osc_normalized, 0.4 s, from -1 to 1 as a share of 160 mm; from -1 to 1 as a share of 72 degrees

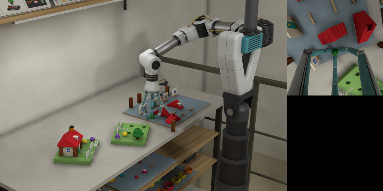R 482 29 20, 0 0 -100, -64 77 0, 26, tips 0 -19 199, 17 10 200, -17 9 200. Base. Camera -922 1676 1001, 62 -69 -37, -75 -66 0

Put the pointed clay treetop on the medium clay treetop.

[0.000, 0.000, 0.000, 0.000, 0.000, 0.000, 0.93, 0.000, 0.027, -0.007, -0.033, -0.022, -0.013, 0.033, -0.017, -0.013, 0.000, 0.000, 0.000]
